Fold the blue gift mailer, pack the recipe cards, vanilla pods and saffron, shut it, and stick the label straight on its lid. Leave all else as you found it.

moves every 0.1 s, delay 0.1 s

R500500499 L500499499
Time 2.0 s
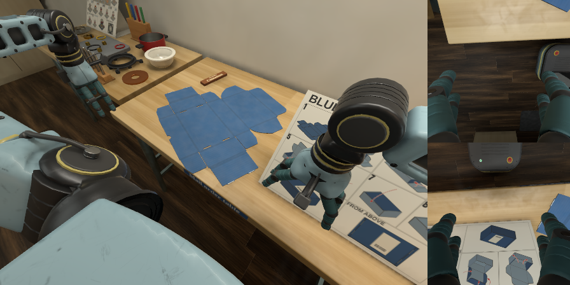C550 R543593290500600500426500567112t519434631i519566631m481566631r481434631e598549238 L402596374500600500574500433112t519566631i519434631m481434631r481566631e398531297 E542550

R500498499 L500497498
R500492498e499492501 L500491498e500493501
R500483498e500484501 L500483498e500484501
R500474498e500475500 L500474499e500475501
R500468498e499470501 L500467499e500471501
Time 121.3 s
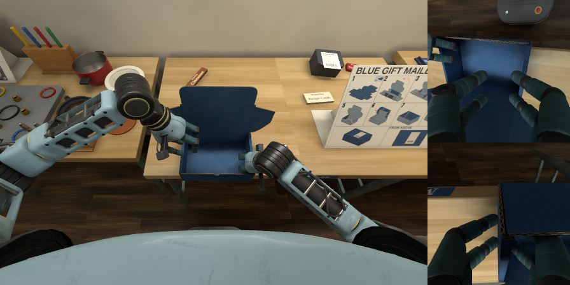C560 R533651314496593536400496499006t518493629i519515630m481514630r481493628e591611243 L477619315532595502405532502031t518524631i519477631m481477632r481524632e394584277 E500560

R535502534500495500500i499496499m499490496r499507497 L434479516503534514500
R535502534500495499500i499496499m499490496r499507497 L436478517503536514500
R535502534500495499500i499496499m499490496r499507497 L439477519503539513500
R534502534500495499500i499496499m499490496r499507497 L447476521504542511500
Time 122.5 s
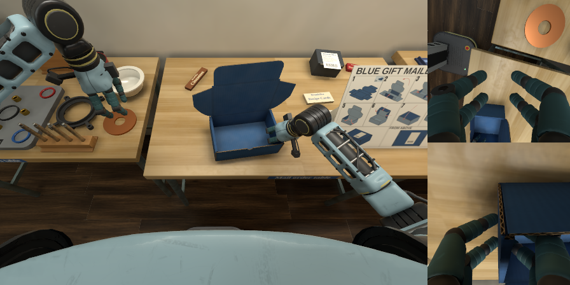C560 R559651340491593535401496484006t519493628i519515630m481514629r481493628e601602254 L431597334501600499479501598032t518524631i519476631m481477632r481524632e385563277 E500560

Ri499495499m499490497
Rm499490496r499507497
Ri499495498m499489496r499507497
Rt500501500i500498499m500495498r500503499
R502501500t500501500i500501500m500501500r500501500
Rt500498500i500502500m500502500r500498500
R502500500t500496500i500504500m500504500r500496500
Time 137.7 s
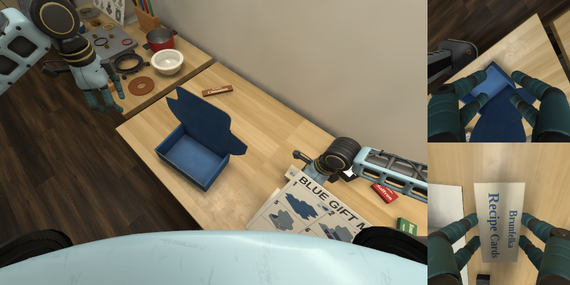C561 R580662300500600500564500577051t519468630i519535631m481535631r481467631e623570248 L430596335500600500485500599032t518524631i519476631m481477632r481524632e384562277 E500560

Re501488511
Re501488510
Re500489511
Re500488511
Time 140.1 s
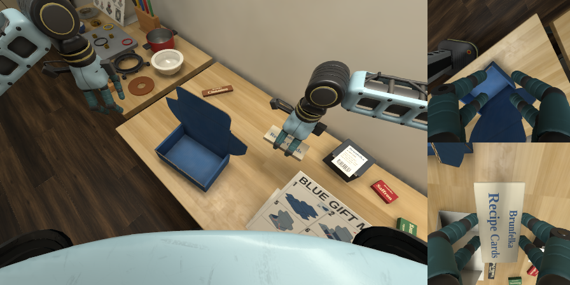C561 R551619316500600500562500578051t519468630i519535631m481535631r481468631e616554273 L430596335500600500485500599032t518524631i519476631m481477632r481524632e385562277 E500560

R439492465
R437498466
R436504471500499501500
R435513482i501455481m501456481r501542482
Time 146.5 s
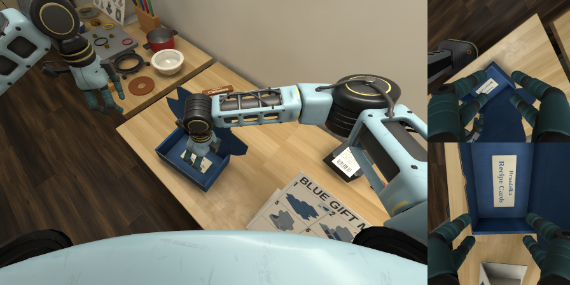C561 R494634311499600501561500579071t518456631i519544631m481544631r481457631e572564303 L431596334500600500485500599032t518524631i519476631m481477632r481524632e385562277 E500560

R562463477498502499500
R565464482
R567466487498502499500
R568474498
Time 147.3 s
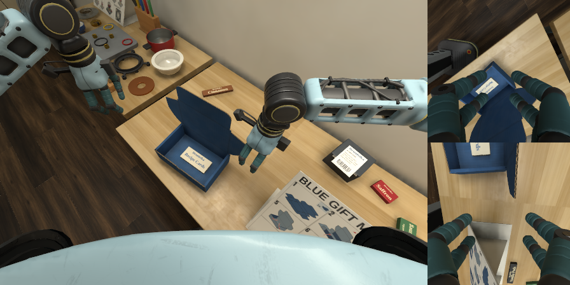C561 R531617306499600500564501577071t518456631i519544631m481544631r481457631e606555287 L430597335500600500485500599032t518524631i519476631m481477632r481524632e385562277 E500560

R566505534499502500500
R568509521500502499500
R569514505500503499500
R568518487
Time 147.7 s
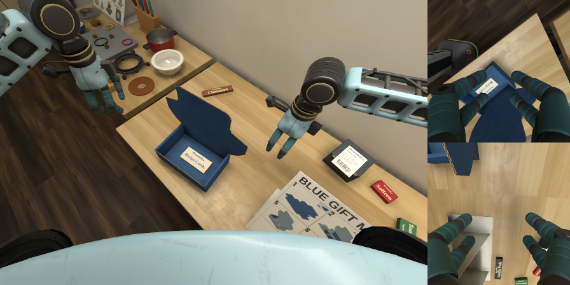C561 R555619317498600498566502575071t518456631i519544631m481544631r481457631e618554270 L430597334500600500485500599032t518524631i519476631m481477632r481524632e385562276 E500560

R566520473500502499500
R563521465500502499500
R561522462
R560522461500502500500
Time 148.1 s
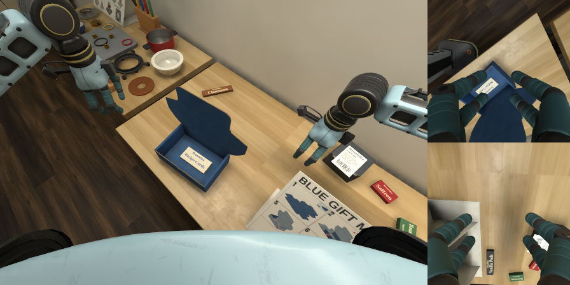C561 R575625310498600499568502574071t518456631i519544631m481544631r481457631e625554250 L430597335500600500485500599032t518524631i519476631m481477632r481524632e384562277 E500560

R559523459499502500500
R556523456499502500500e501492440
R553524453499502500500e497492443
R548525448e493491444
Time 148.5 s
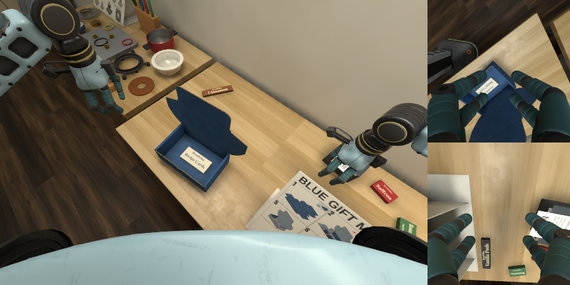C561 R592632299498600498569503572071t518456631i519544631m481544631r481457631e626551235 L430597335500600500485500599032t518524631i519476631m481477632r481524632e384562277 E500560

R544525445500502499500e489490449
R541526443500502499500
R539527442499503499500
R536529441
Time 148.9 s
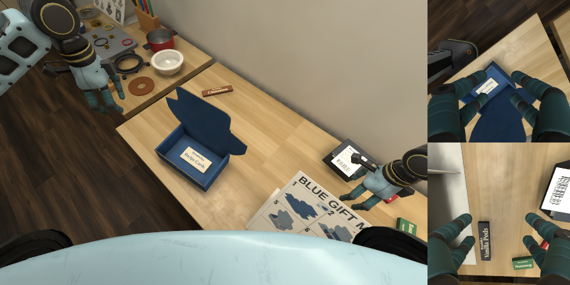C560 R607640282498600498570503571071t518456631i519544631m481544631r481456631e623548218 L430596335500600500485500599032t518524631i519476631m481477632r481524632e384562277 E500560

R531532441499502500500
R522537441500502500500e490494480
R512540444500502500500
R504530459
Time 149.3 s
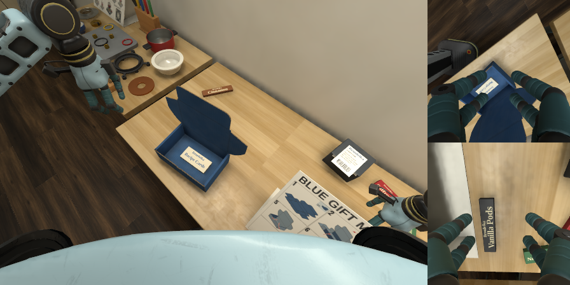C560 R618652262497600498572504569072t518456631i519544631m481544631r481456631e619544207 L430596335500600500485500599032t518524631i519476631m481477632r481524632e384562277 E500560

R500517476
hold
hold
hold
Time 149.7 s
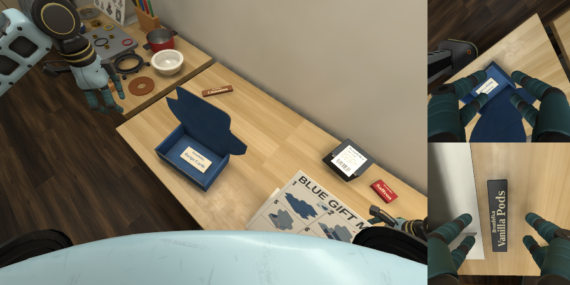C560 R618658254498600498573503569072t518456631i519544631m481544631r481456631e618544207 L430596335500600500485500599032t518524631i519476631m481477632r481524632e385562278 E500560

hold
hold
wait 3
R498515500500499500500t500505500i500495500m500495500r500505500
R497529500500497500500e514509531
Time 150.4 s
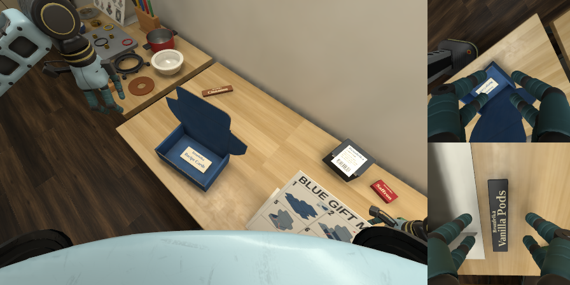C560 R618658254498600497573503569072t518456631i519544631m481544631r481456631e618544207 L430597335500600500485500599032t518524631i519476631m481477632r481524632e384562277 E500560

R497532500i500495500e515510535
R498525499t500505500i500495500m500495500r500505500e512505531
R499516499t500505500i500495500m500495500r500505500
R499512498t500505500i500495500m500495500r500505500
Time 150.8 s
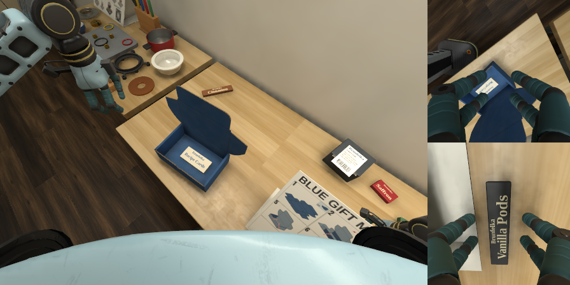C561 R617668254498600497571504570059t518463631i519538631m481538631r481462631e623547217 L430597335500600500485500599032t518524631i519476631m481477632r481524632e384562277 E500560

R499511498t500505500i500495500m500495500r500505500e504504514
R499510499t500505500i500495500m500495500r500505500e504503515
Rt500505500i500495500m500495500r500505500
Rt500505500i500495500m500495500r500505500
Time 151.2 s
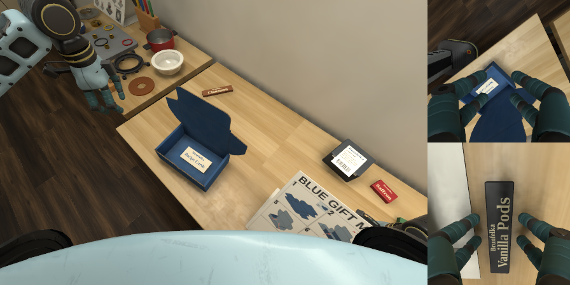C560 R618671254498600497571504570048t518469631i519533631m481533631r481468631e624548222 L430596335500600500485500599032t518524631i519476631m481477632r481524632e385562278 E500560

Rt500505500i500495500m500495500r500505500
Rt500505500i500495500m500495500r500506500
Rt500505500i500495500m500495500r500506500
Rt500505500i500495500m500494500r500506500
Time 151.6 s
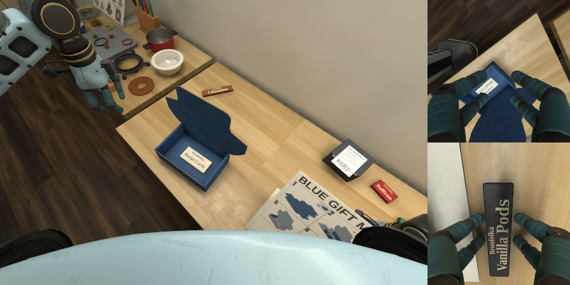C560 R617672254498600497571504570037t518475631i519527631m481528631r481473631e624548222 L430596335500600500485500599032t518524631i519476631m481477632r481524632e384562277 E500560

Rt500505500i500495500m500494500r500506500
Rt500501500i500499500m500499500r500506500
Rt500506498i500491497m500490497r500510497
Rt500517493i500474490m500474490r500525489
R500496499t500526488i500461480m500460479r500538479
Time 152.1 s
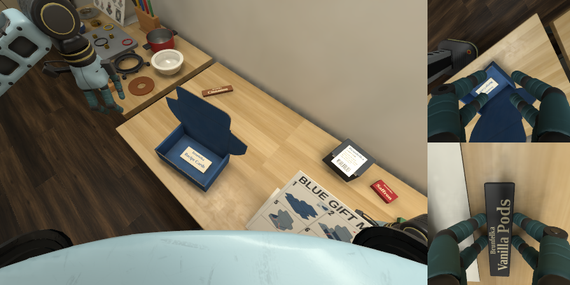C560 R617672254498600497571504570032t518477631i519525631m481525632r481478632e624548222 L430596335500600500485500599032t518524631i519476631m481477632r481524632e385562277 E500560

R500489499t500527486i500459477m500458476r500540476
R499477499t500526488i500459477r500538477
R499468499
R499472499
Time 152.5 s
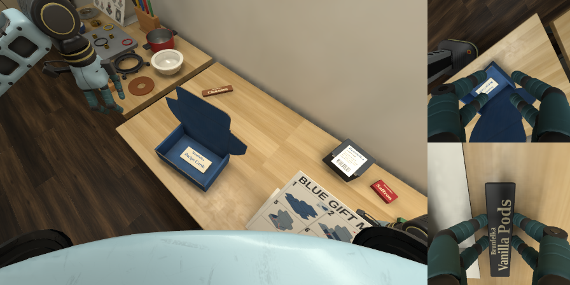C561 R617668254498600497571504570027t518480630i519524631m481524631r481480630e623545218 L430596335500600500485500599032t518524631i519476631m481477632r481524632e384562277 E500560

hold
hold
hold
hold
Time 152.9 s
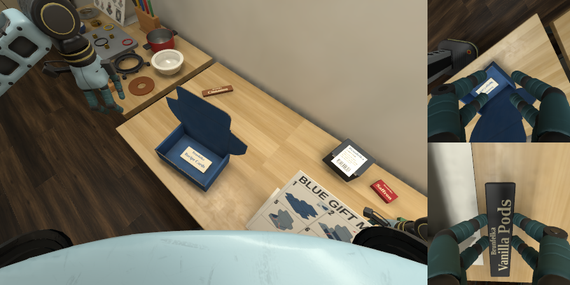C560 R617662254498600497571504570027t518480630i519524631m481524631r481480630e622542215 L430596335500600500485500599032t518524631i519476631m481477632r481524632e385562278 E500560

R500499499
R499492509
R497480528
R494468546500499500500
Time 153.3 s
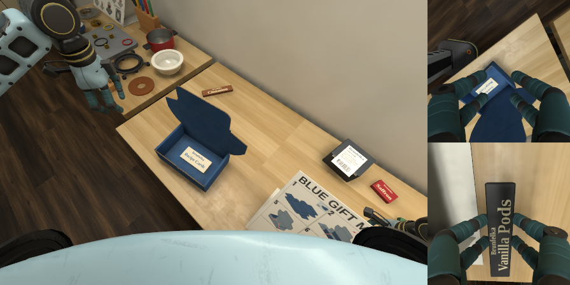C560 R617662254498600497571504570027t518480630i519524631m481524631r481480630e621542215 L430596335500600500485500599032t518524631i519476631m481477632r481524632e384562277 E500560

R488462556
R480460558500498500500
R471461556
R464462554
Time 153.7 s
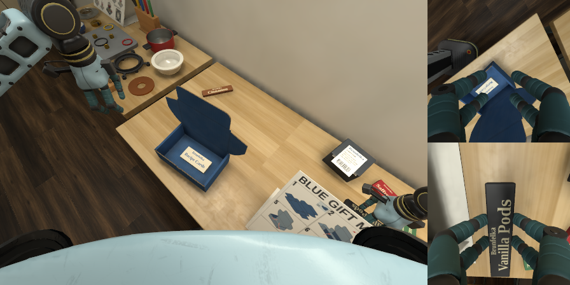C560 R615651270498600497570504571027t518480630i519524631m481524631r481480630e622543217 L430597335500600500485500599032t518524631i519476631m481477632r481524632e384562277 E500560

R459463552500499500500
R457464551500498500500
R455464550
R452466549501498500500
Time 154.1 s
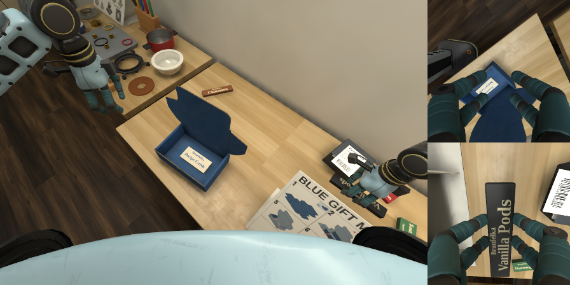C560 R601638289498600497569504572027t518480630i519524631m481524631r481480630e625548229 L430596335500600500485500599032t518524631i519476631m481477632r481524632e384562277 E500560

R449468547
R446470544501498500500
R443472542
R441473540500498500500t501524489i500458476m500458475r500537478
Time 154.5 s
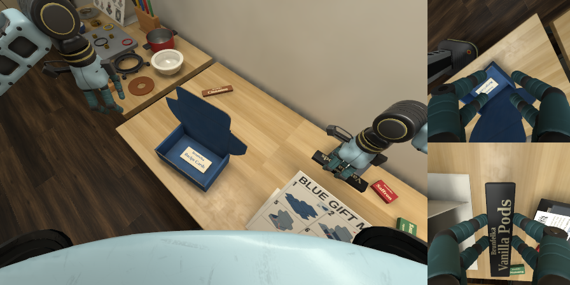C561 R586628304498600497568503574027t518480630i519524631m481524631r481480630e626553246 L430596335500600500485500599032t518524631i519476631m481477632r481524632e384562277 E500560

R440474539e483512566
R438475535500498501500e478506565
R436476529e473505562
R433478516501498500500e471503556
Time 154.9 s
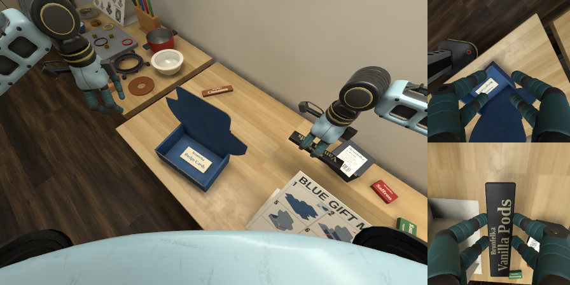C561 R567620317498600496566504575027t519480630i519524631m481523631r481480630e620556266 L430596335500600500485500599032t518524631i519476631m481477632r481524632e384562277 E500560

R431481501501498500500e469503550
R430486486
R431489475
R431494470500498501500
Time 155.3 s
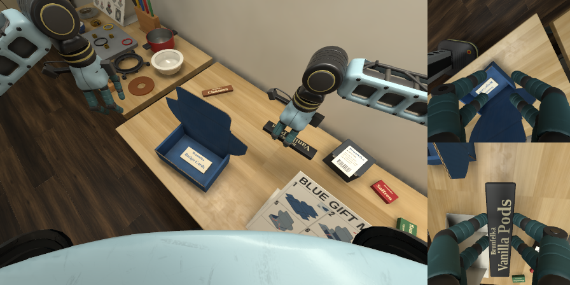C561 R545615318499600497565503576027t519480630i519524631m481523631r481480630e610558281 L430597334500600500485500599032t518524631i519476631m481477632r481524632e385562277 E500560

R431499471500498501500
R431508476500498501500e451510539
R431517484500498501500e445512537
R433526492e442516532
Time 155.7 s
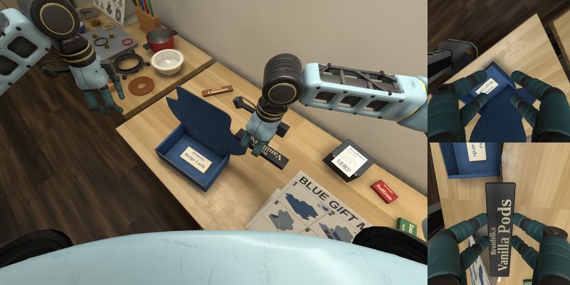C561 R523615310499600497564503577027t519480630i519524631m481523631r481480630e595560294 L430596335500600500485500599032t518524631i519476631m481477632r481524632e385562277 E500560

R434533499500498501500e439518527
R437538505
R439541510501498501500
R442542518
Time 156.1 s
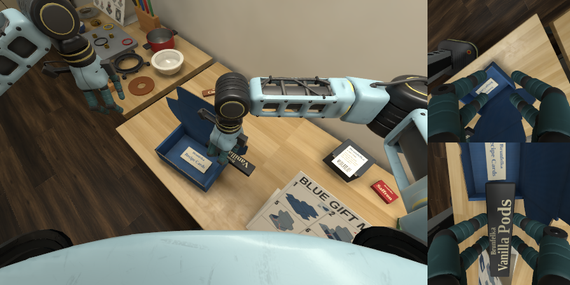C561 R505623309499600496562503578027t519480630i519524631m481523631r481480630e581565301 L430596334500600500485500599032t518524631i519476631m481477632r481524632e385562277 E500560

R446541526501498501500
R451540535
R456539543501498502500
R467533540
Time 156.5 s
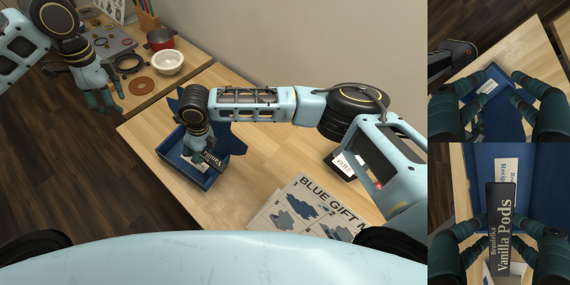C561 R484638318500600495561504579027t519480630i519524631m481523631r481480630e556572303 L430596334500600500485500599032t518524631i519476631m481477632r481524632e385562277 E500560

R481521527
R493510513
Rt499524490
hold
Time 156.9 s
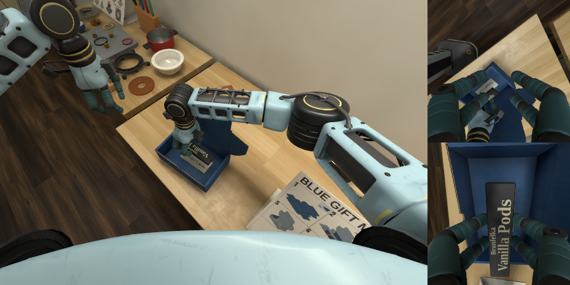C561 R478645326499600495560504580027t519480630i519524631m481523631r481480630e549574301 L431596334500600500485500599032t518524631i519476631m481477632r481524632e385562276 E500560

R502500500
R501503500501500500500
R501520500
R501540499e488515492
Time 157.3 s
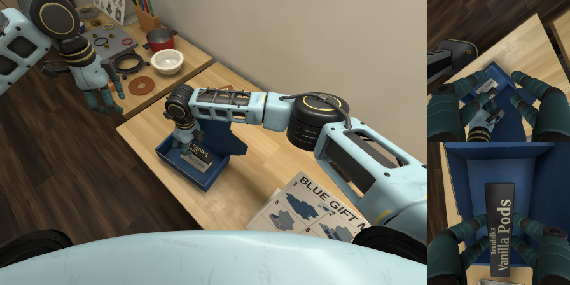C561 R477645327498600497560504580027t518480630i519523631m481523631r481480630e549575301 L431596334500600500485500599032t518524631i519476631m481477632r481524632e385562277 E500560

R501553499e483520488
R502554499
R501544499
R502533499
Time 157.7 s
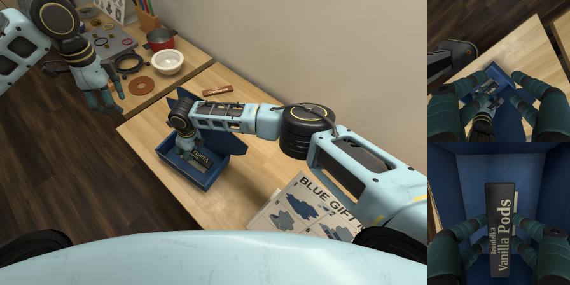C561 R477659327499600496560504580027t518480630i519523631m481523631r481480630e544580298 L431596334500600500485500599032t518524631i519476631m481477632r481524632e385562277 E500560

R502519499
hold
hold
hold
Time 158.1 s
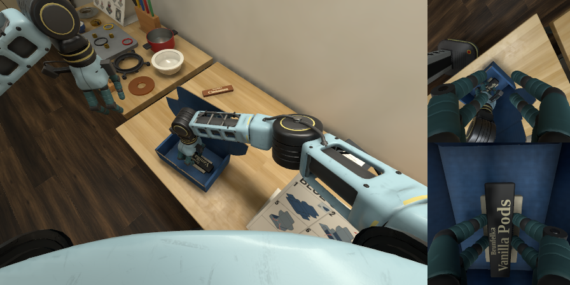C561 R477668327498600497560504580027t518480630i519523631m481523631r481480630e542584295 L431597334500600500485500599032t518524631i519476631m481477632r481524632e385562277 E500560

hold
Rt500513496i500477491m500476491r500521492
R501500499t500501500i500501500m500501500r500501500
Rt500498500i500502500m500502500r500498500
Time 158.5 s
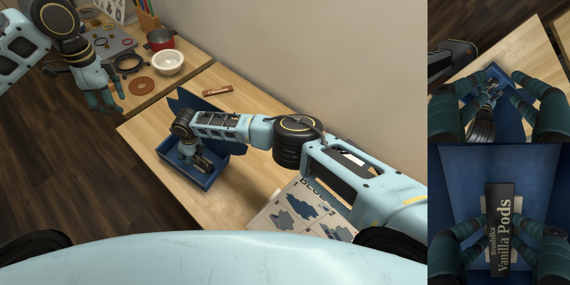C561 R478668327498600497560503580028t518479630i519524631m481524631r481479631e542584296 L431597334500600500485500599032t518524631i519476631m481477632r481524632e385562277 E500560

Rt500496500i500504500m500504500r500497500
Rt500489500i500510500m500510500r500489500
Rt500475499i500524499m500524499r500474499
Rt501479500i500528499m500527499r500477500
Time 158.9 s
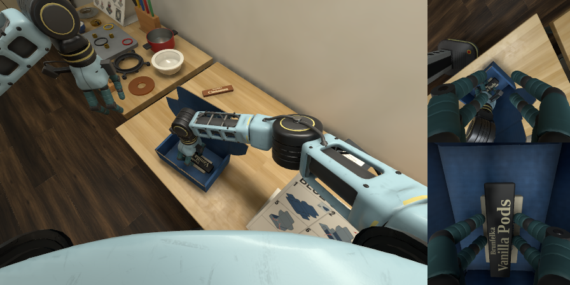C561 R477668327498600497560503580050t518467631i519533631m481533631r481468631e542584296 L431597335500600500485500599032t518524631i519476631m481477632r481524632e385562277 E500560

Rt501487500i500519499m500519499r500485500
Ri500504500m500504500r500495500
Ri500496501m500497501
Ri500495501
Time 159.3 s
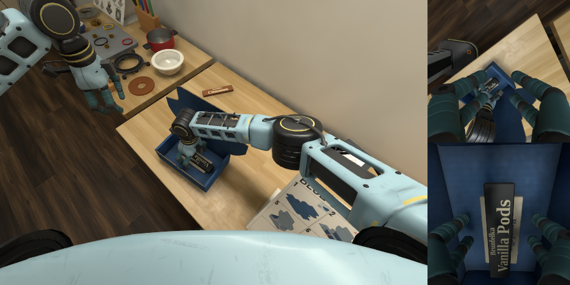C561 R477668327498600497560503580080t519454631i519550630m481550631r481454631e542584295 L431597334500600500485500599032t518524631i519476631m481477632r481524632e385562277 E500560

Rm500497500
R501489499
R501472499
R503453497
